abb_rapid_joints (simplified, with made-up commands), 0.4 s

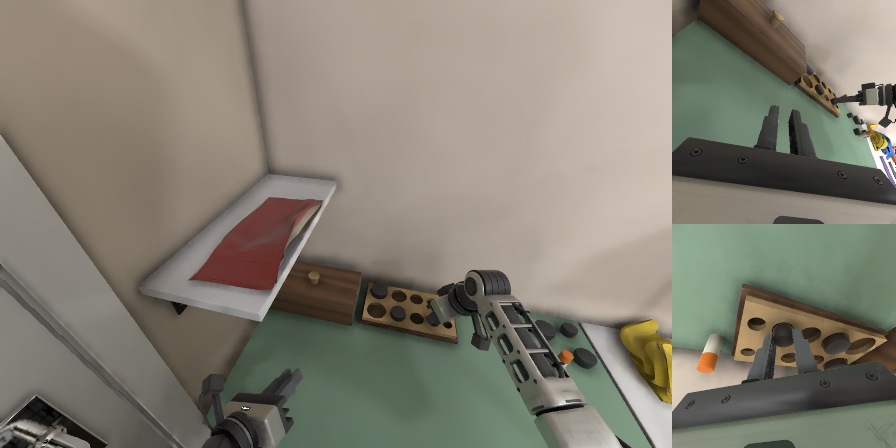R joints 22 16 -8 79 24 -78 -16, 535 -255 50, 35 14 -93, -35 94 1, 23. L joints -29 3 -11 116 40 -25 -15, 371 86 92, 81 -45 -37, -24 -84 49, 15. Torso joints 483. Base. Head 0 34. Camera 128 0 615, 83 0 -56, 0 -100 0
T_ROB_R: MoveAbsJ [22.0,15.9,-8.1,78.7,24.3,-78.0,-16.1], v10, fine, tool0;
T_ROB_R: g_MoveTo 23.5;
T_ROB_L: MoveAbsJ [-29.5,2.9,-10.5,116.0,39.6,-25.4,-14.6], v10, fine, tool0;
T_ROB_L: g_MoveTo 14.9;
Set_torso [483.1];
Set_base [0.0,0.0,0.0];
Set_head [0.0,34.3];

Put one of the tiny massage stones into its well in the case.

T_ROB_R: MoveAbsJ [21.9,15.7,-8.2,77.6,24.2,-76.8,-16.5], v20, fine, tool0;
T_ROB_R: g_MoveTo 18.7;
Set_head [0.2,34.3];
